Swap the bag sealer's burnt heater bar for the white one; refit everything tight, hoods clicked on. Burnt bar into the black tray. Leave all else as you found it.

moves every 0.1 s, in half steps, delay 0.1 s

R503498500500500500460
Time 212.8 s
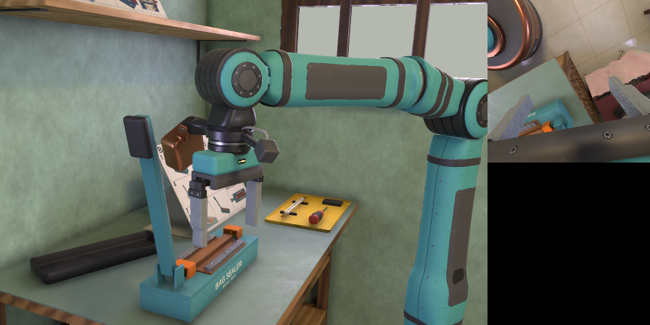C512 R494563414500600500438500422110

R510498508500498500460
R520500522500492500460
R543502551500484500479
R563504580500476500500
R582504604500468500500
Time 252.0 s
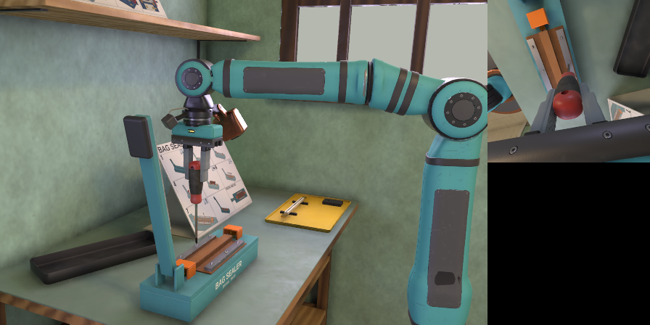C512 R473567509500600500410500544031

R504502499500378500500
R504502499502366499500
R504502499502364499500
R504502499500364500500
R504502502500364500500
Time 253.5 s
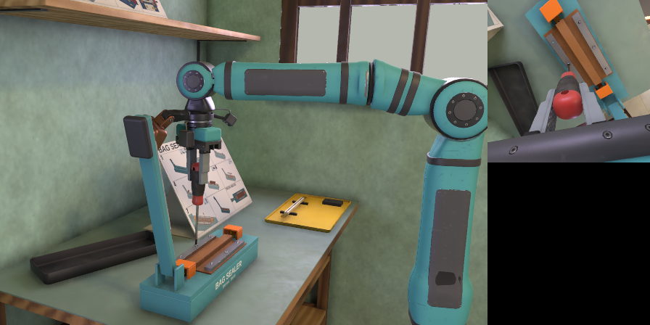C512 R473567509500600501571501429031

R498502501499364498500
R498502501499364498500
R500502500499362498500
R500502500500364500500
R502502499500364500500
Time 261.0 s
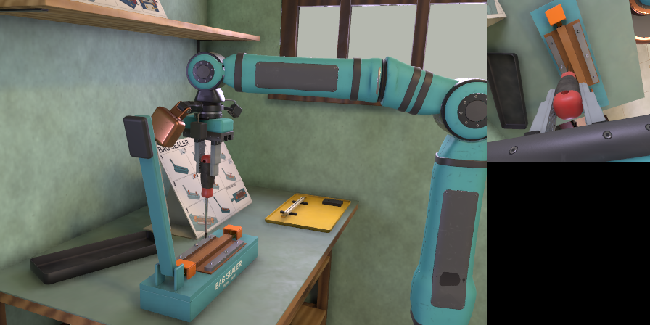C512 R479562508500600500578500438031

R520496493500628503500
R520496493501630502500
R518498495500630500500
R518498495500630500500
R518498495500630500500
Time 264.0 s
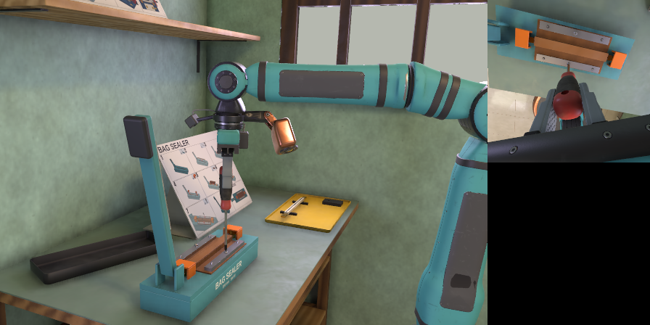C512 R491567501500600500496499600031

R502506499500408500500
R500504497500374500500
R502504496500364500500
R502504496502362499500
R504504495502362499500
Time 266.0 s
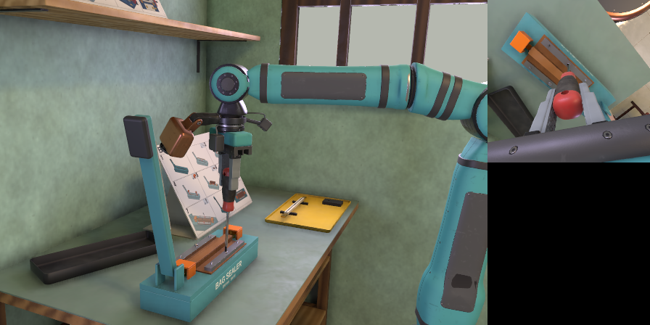C512 R492568501500600501563501423031

R501502502500368500500
R501502502499368498500
R500502500499368498500
R500502500499368498500
R500502500499368498500
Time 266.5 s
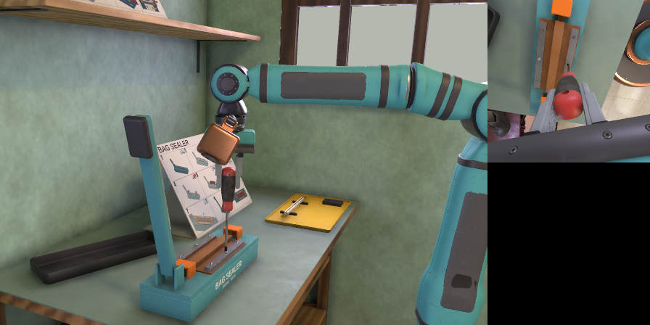C512 R492568501500600501600500502031

R500502500499370498500
R499502498499370498500
R499502498500374500500
R500492497500416500500
R502482499500470500500
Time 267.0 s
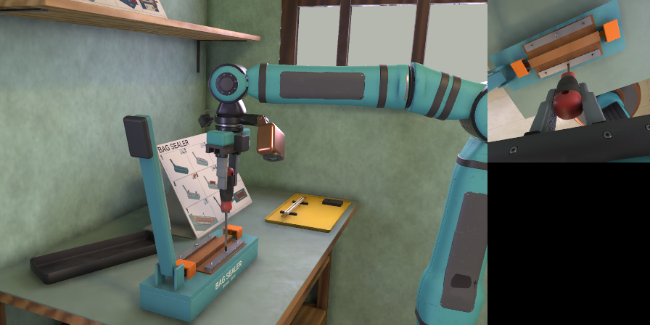C512 R491568502499600500545500589031

R502480499500540500500
R504484499500590500500
R504494499500622500500
R504496499498630501500
R504498499498632501500
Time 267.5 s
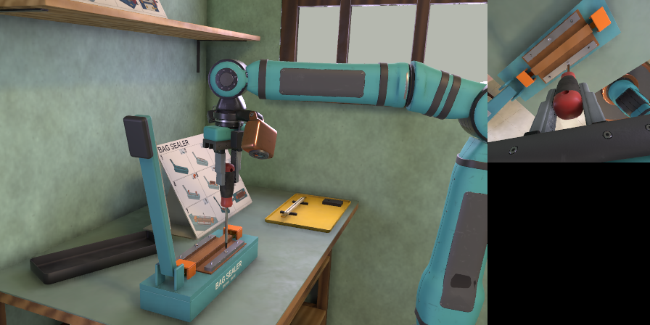C512 R491566501500600501580499560031

R504496499498632501500
R506498498498634501500
R505498497500634500500
R505498497501634502500
R503496498501634502500
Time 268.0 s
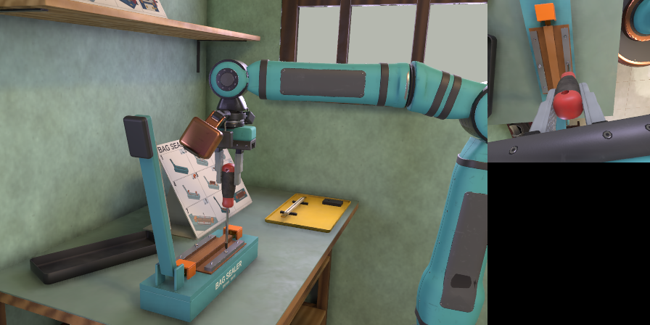C512 R492566501501600500593499463031

R503496498501632502500
R503496498498632501500
R502498496500632500500
R500498497501634502500
R500498497501634502500
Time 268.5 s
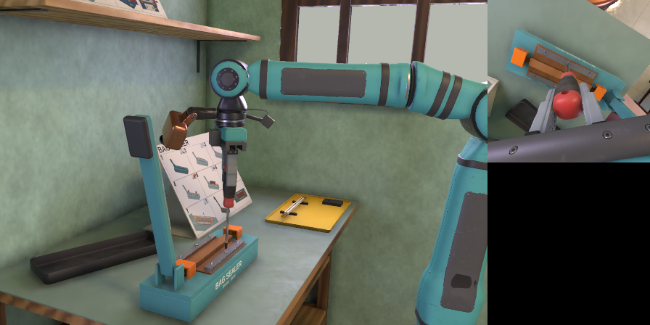C512 R492566501500600499518499402031

R500498497501634502500
R500498497500634500500
R499498498500634500500
R499498498500634500500
R500496500500632500500
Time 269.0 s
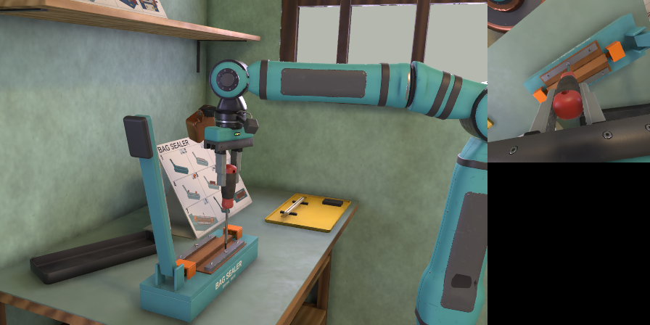C512 R491566500499600500425500434031

R500496500499632498500
R500498500499632498500
R500498500499630498500
R501498502500598500500
hold
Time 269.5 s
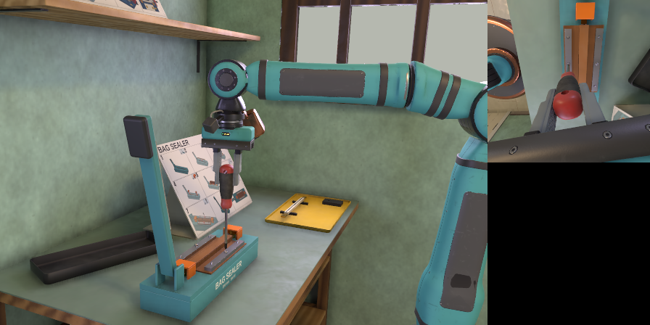C512 R491566500500600500402500519031

R503498500500516500500
R502498499
hold
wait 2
R503508500
R503516500500494500500
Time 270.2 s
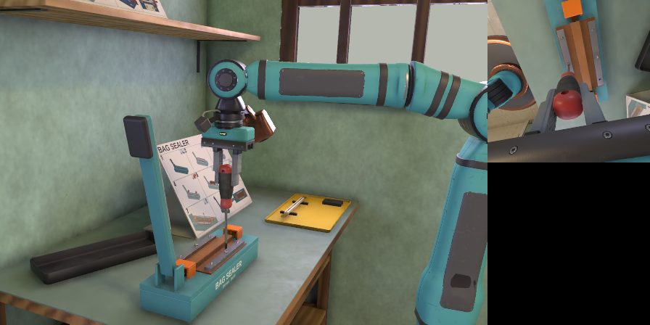C512 R491566501500600500409500541031

R502516499500454500500
R503508498500410500500
R503502498500376500500
R506502498500366500500
R506502498500364500500
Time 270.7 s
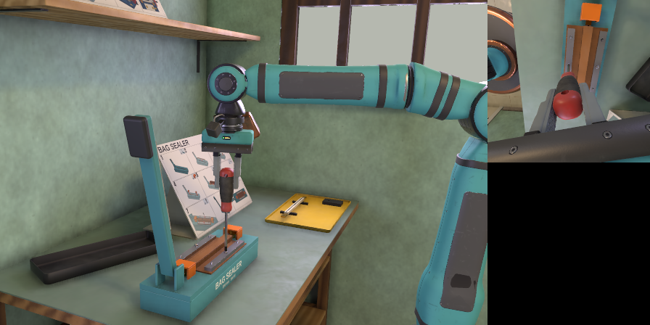C512 R491568500500600500400500500031

R506502498500364500500
R504502499500364500500
R504502499500364500500
R506502501500364500500
R504502502500364500500
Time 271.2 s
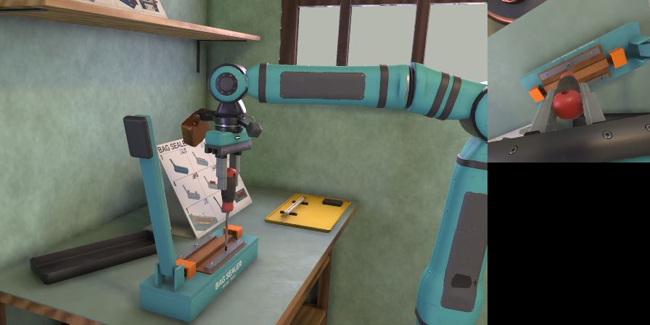C512 R491568500500600501441501419031

R504502502498364501500
R502502503499364498500
R502502503500364500500
R501502502500364500500
R501502502498364501500
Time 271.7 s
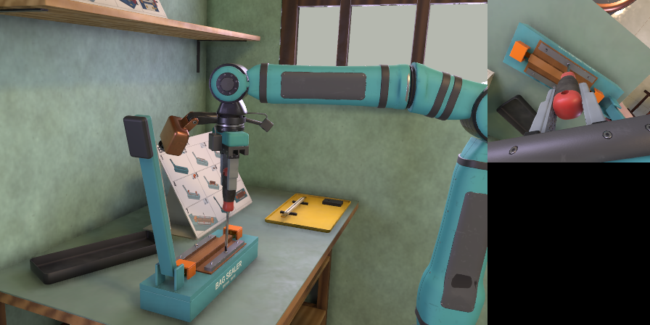C512 R492568501500600501548501412031

R501502502499364498500
R501502502499362498500
R500502500499362498500
R500502500499364498500
R500502500499364498500
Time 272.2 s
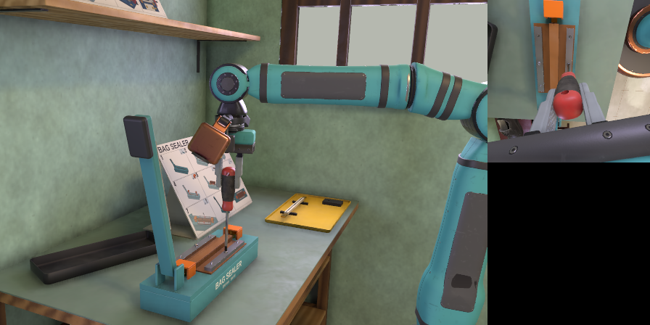C512 R492568501500600501599500487031

R500502500499364498500
R499502498499364498500
R499500498500370497500
R500492497500412497500
R502482499499468498500
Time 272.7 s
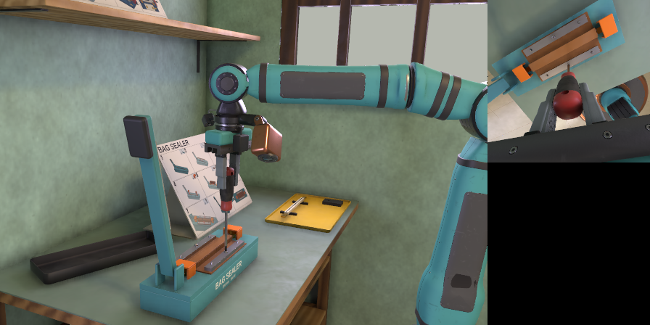C512 R491568502499600501554500584031

R504480499500540500500
R504484499500590500500
R504494499500622500500
R504496499498630501500
R504498499500632503500
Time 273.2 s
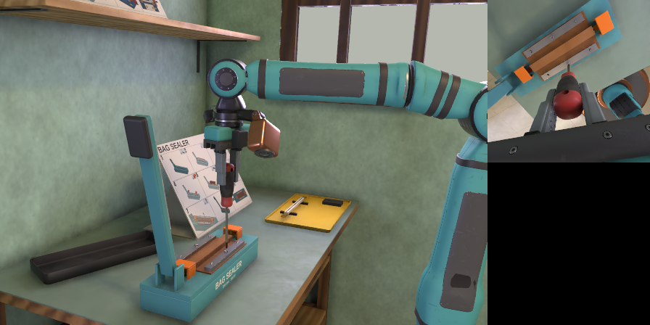C512 R491565501501600501573499568031

R504496499500632503500
R504498499501634502500
R504498499498634501500
R505498497500634500500
R505496497500632503500
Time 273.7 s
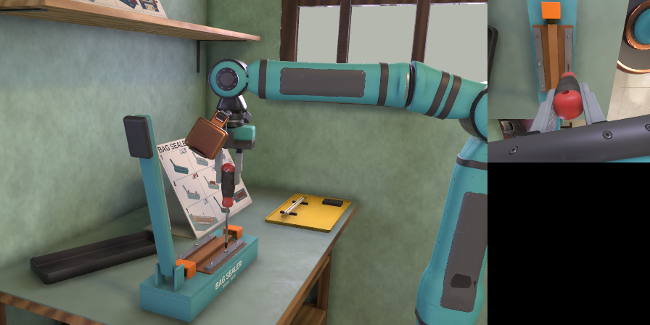C512 R492566501500600500596500473031

R502496496501632502500
R502498496501634502500
R502498496500634500500
R502498496500634500500
R502496499501632502500
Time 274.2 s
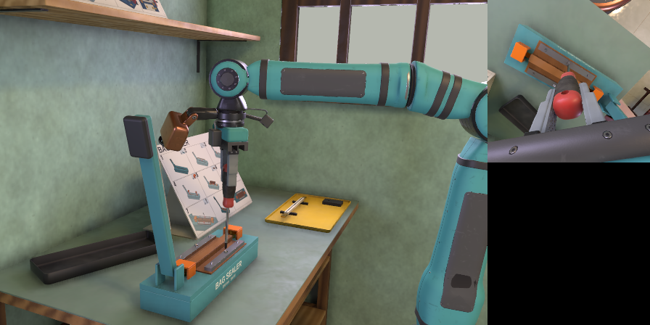C512 R492566501500600500527500404031

R500496497501632502500
R499498498500634500500
R499498498500634500500
R500498500500634500500
R500498500500632500500
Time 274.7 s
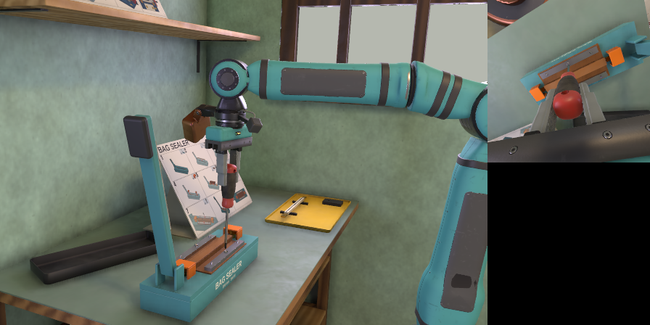C512 R491566500500600500432500427031

R500498500500634500500
R500498500499634498500
R500498500499630498500
R501506502500596500500
R501516502
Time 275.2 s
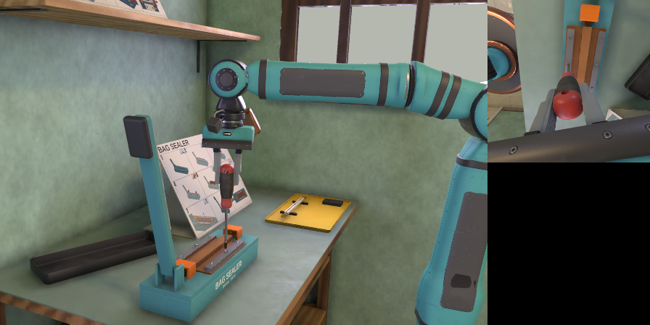C512 R491566500500600500402500520031

R502516499500480500500
R503508498499420498500
R503502498500380500500
R505502497500366500500
R506502498500364500500
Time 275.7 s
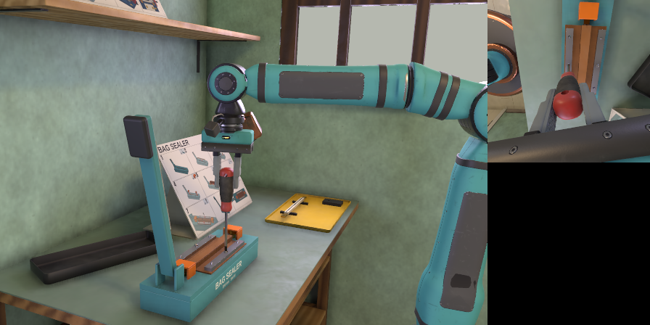C512 R491568501500600500400500504031

R506502498500362500500
R504502499500362500500
R506502501500362500500
R506502501500364500500
R504502502498364501500
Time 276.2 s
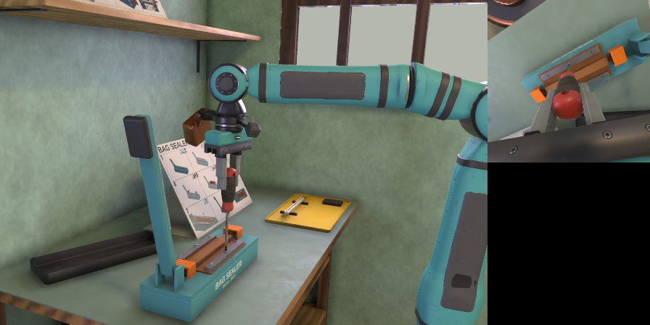C512 R491568500500600501446501416031

R504502502500364500500
R504502502499362498500
R504502502500362500500
R502502503497364500500
R501502502499364498500
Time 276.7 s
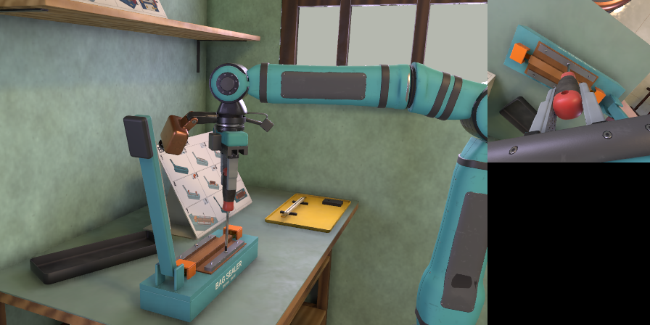C512 R492568501500600501545501411031

R500502503499364498500
R501502502500362500500
R501502502499362498500
R500502500499362498500
R500502500499364498500
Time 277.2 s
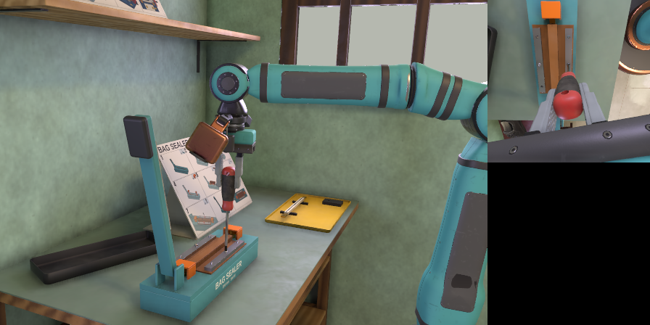C512 R492568501499600501600501494031

R500502500499364498500
R499502498499364498500
R499502498500364497500
R500502497500396497500
R502502499500440500500
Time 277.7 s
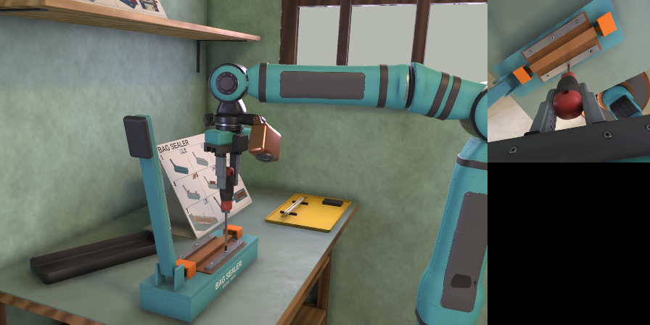C512 R491568502500600500557500582031

hold
hold
R502502499
hold
R502494499499506498500
R503482500499514498500
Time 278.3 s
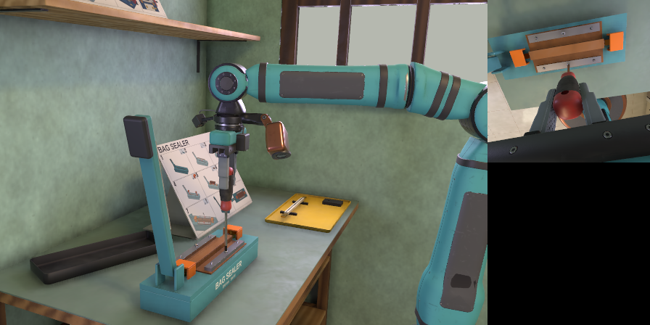C512 R491568501500600500533500594031

R504480499500546500500
R504484499500586500500
R504492499500618500500
R504496499498630501500
R504498499500632503500
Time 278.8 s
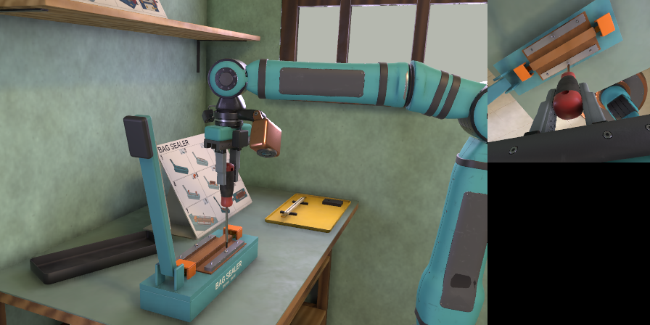C512 R491565501500600501563499578031

R506498498500632503500
R506498498501634502500
R506496498500634500500
R503496498500634500500
R503496498500632503500
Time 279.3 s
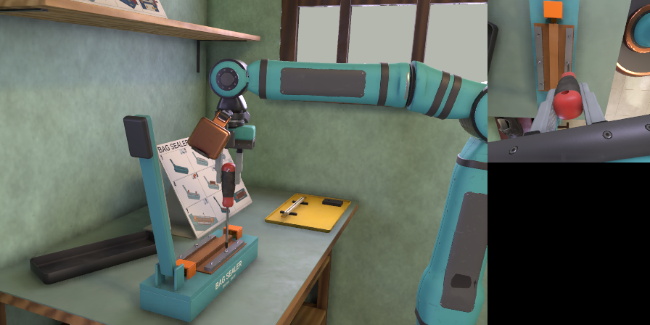C512 R492566501500600500599500487031

R502498496500632503500
R502498496501632502500
R502498496500634500500
R500498497500634500500
R500498497501634502500
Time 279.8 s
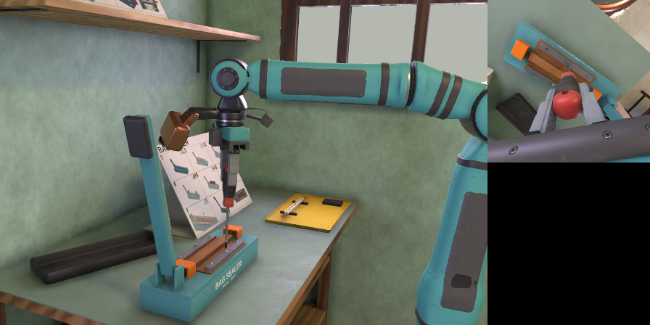C512 R492565501500600500531500405031

R500498497501634502500
R500498497500634500500
R500496497500632500500
R500496500500632500500
R500496500502632499500
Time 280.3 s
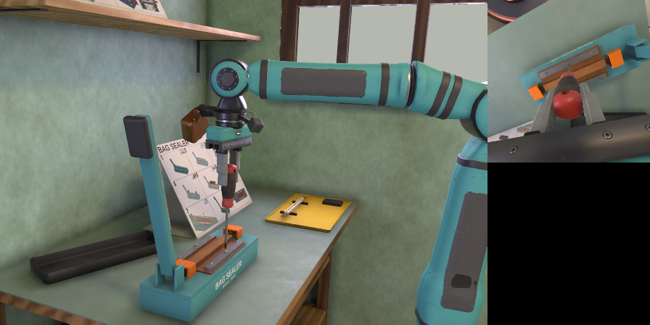C512 R491566500500600500435499424031

R500498500500634500500
R500498500499634498500
R498498501500634500500
R500504503499604498500
R501514502500560500500
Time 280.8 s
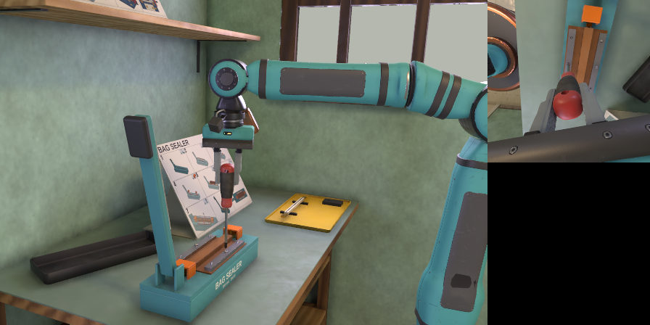C512 R491566500500600500401500516031

R503518500500492500500
R503512498500430500500
R503502498500388500500
R503502498500370500500
R505502497500364500500
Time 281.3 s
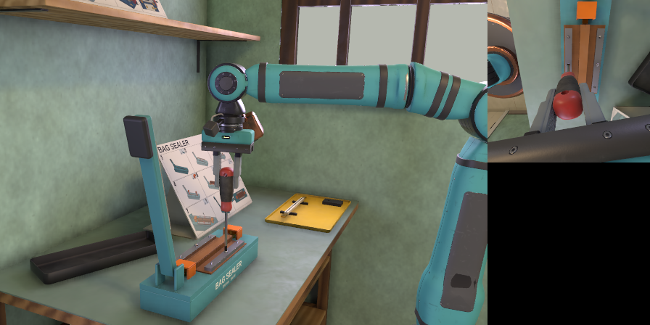C512 R491568501500600500400500508031

R506502498500362500500
R506502498500362500500
R506502501500364500500
R506502501500364500500
R506502501500364500500
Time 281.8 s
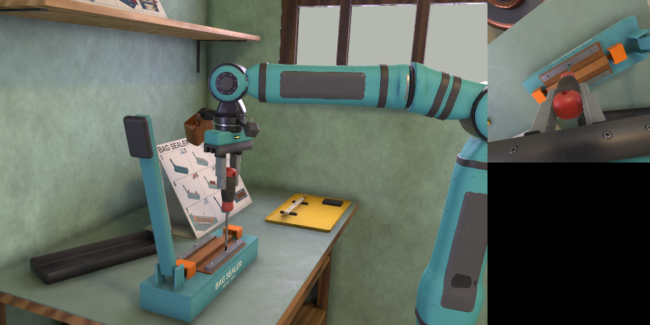C512 R491568500500600501442501418031

R504502502500362500500
R504502502499362498500
R502502503499362498500
R502502503499364498500
R502502503498364501500
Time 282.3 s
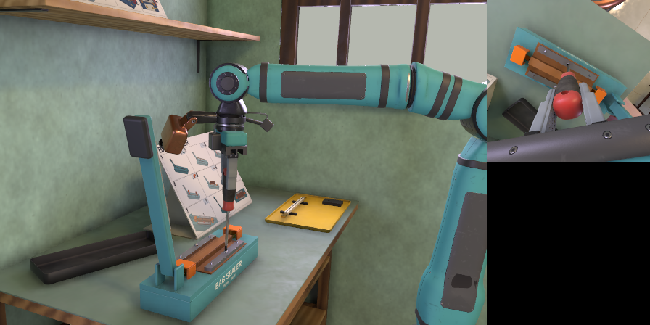C512 R492568501500600501532501405031

R502502503500364500500
R501502502500362500500
R500502500499362498500
R498502501499362498500
R498502501499364498500
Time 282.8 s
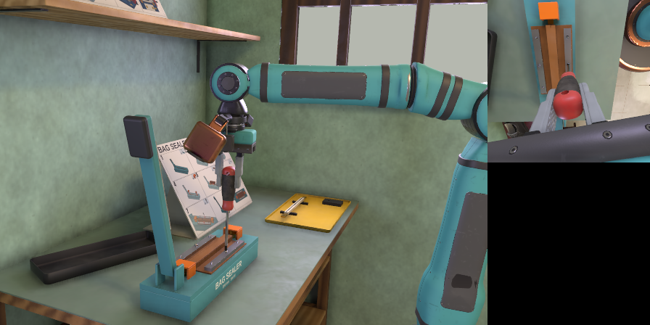C512 R492568501500600501599500489031

R500502500499364498500
R499502498500364500500
R499502498500362500500
R499496498500392500500
R502484499499444498500
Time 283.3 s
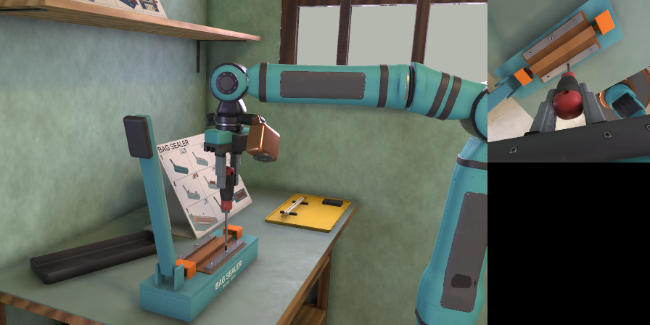C512 R491568502500600500568500573031

R502480499500512500500
R504482499500572500500
R504490499500610500500
R504496499500628500500
R504498499498632501500
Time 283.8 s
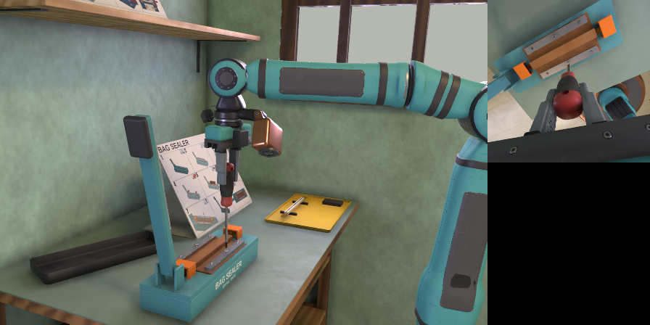C512 R491565502500600500560500580031

R506498498500634503500
R506498498500634503500
R506496498501634502500
R503498498500632500500
R503496498500632500500
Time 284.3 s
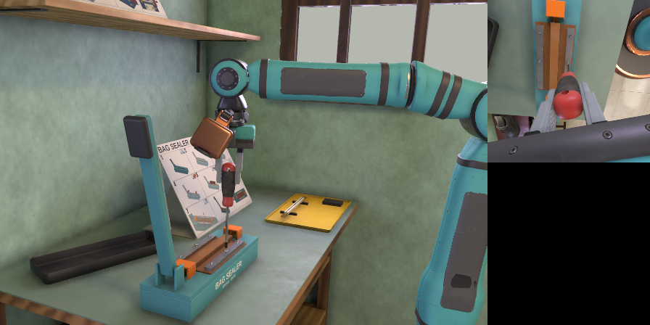C512 R492565501500600500598500481031

R502498496500632503500
R502496496501634502500
R502498496501634502500
R502498496500634500500
R500498497500634500500
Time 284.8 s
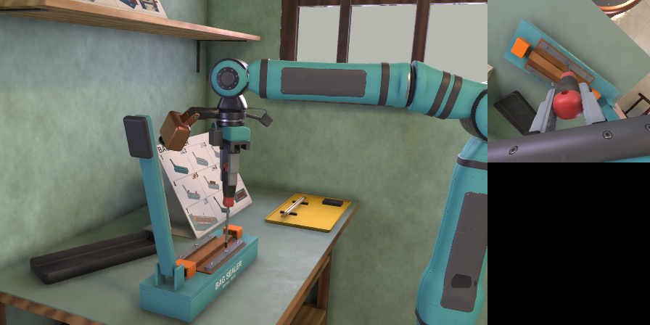C512 R492565501500600500535500406031

R500496497500634500500
R500496497501634502500
R500498497501632502500
R500498500500632500500
R500498500500632500500
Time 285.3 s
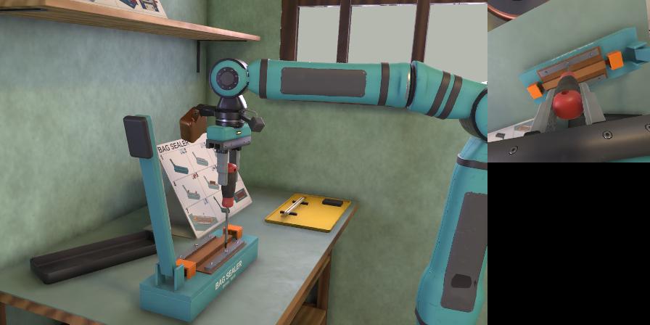C512 R491565500499600500438500422031

R498498501499634498500
R500498500500634500500
R500498500500634500500
R501498502500612500500
R500496500499570498500
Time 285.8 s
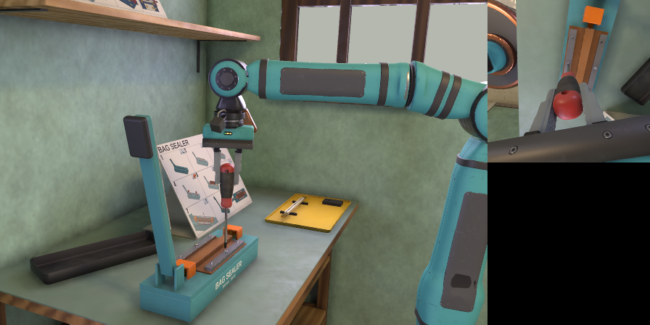C512 R491566500499600500401499512031

hold
hold
R503498500
hold
R503504500
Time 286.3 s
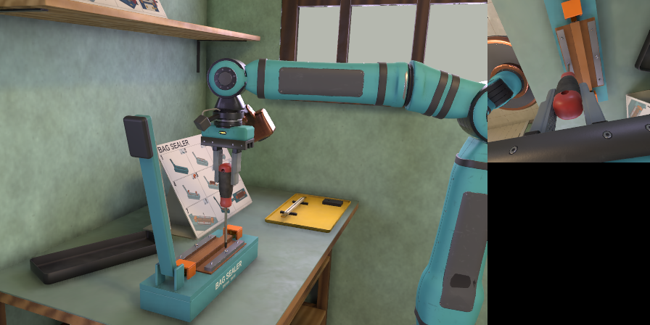C512 R491565501500600500409500542031

R503514500
R503518498502480499500
R503512498503436500500
R505504497500394500500
R504502499500370500500
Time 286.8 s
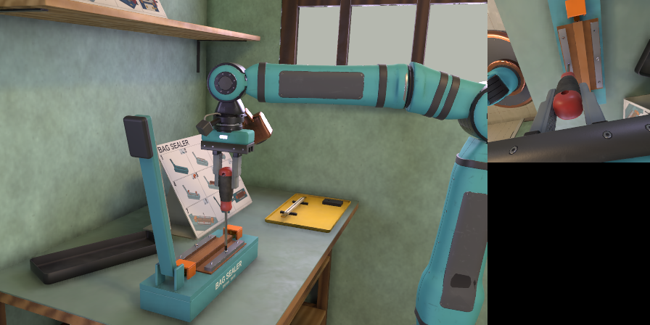C512 R491568501500600500407500536031

R504502499500366500500
R506502498500364500500
R506502498500364500500
R506502501500364500500
R506502501500364500500
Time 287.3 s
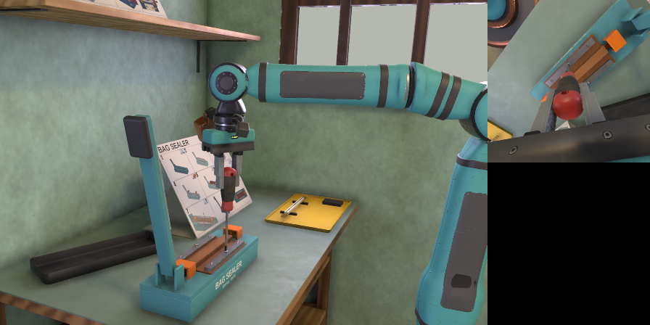C512 R491568500500600501424500435031

R506502501500364500500
R506502501500362500500
R504502502500362500500
R502502503499364498500
R502502503499364498500
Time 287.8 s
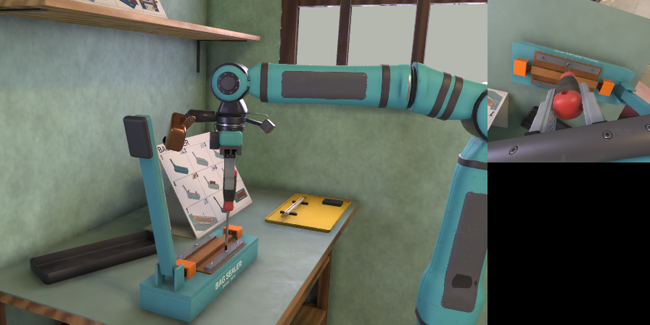C512 R492568501500600501518501402031

R502502503499364498500
R502502503500364500500
R501502502499364498500
R501502502499364498500
R498502501500362497500
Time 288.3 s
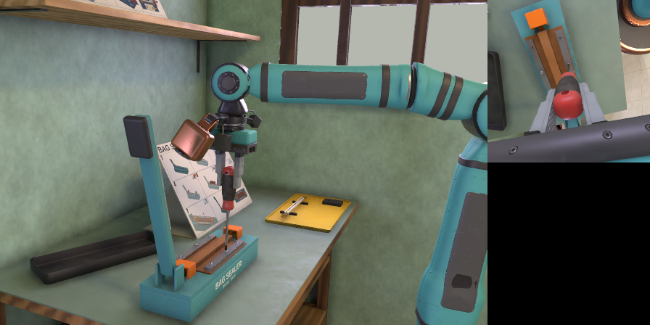C512 R492567501499600501594501465031

R500502500499362498500
R500502500500364497500
R500502500499364498500
R499502498500364497500
R499498498500384497500
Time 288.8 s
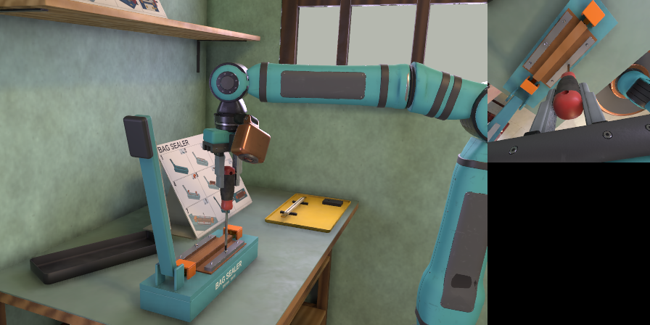C512 R491567502499600501578500563031

R500488497
R503480500500496500500
R504480499500562500500
R506488501500606500500
R504496499500626500500
